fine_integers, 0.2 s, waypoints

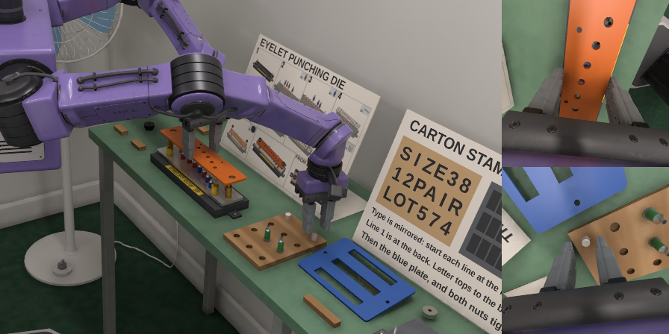R 631 -240 48, 0 0 -100, -100 -8 0, 30. L 448 38 90, 1 0 -100, -94 -33 -1, 57. Base. Camera 80 -1436 902, 28 83 -49, 96 -27 8
63078,-23998,4791,-23077,21308,-2,2969,44753,3768,9032,-25578,18149,-43,5744,0,0,0

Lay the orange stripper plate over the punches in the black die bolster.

63074,-23991,4788,-23097,21282,-29,2969,44120,3748,7450,-25658,18193,-29,4812,-14,0,2
